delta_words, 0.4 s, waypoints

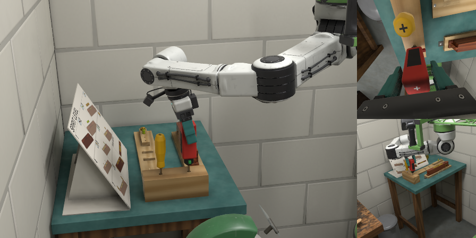R 17 560 1362, 22 97 3, -16 1 99, 62. Base. Camera 1549, -1 35 94, 100 3 0

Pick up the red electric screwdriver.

R right 0 tipaway 0 close 32 B500500500
